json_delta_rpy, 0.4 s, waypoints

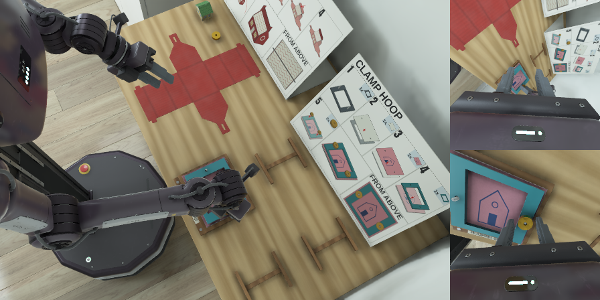R 447 -191 46, 0 0 -100, 68 -73 0, 40. L 330 102 248, 63 -19 -76, 72 -23 65, 39. Base. Camera 381 -424 1134, 8 34 -94, 99 -16 2

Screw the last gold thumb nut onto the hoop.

{"right": {"position": {"x": 7.8, "y": -8.0, "z": 37.6}, "rotation": {"roll": 0.7, "pitch": -2.3, "yaw": 0.0}}, "left": {"position": {"x": -0.1, "y": 0.1, "z": 0.1}}}
